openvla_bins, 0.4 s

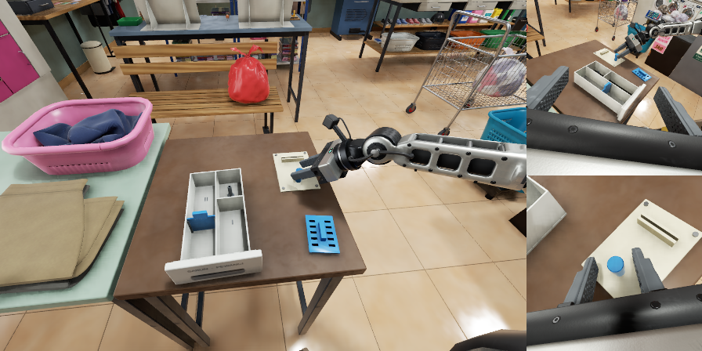R 99 -16 590, -64 20 74, 52 -61 61, 45. L -315 30 216, 74 -27 62, 65 54 -54, 110. Base. Head -14 45. Camera 1256, 0 -71 -71

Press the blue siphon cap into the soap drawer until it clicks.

126 129 130 128 128 128 11 128 128 128 128 128 128 255 128 128 128 128 128
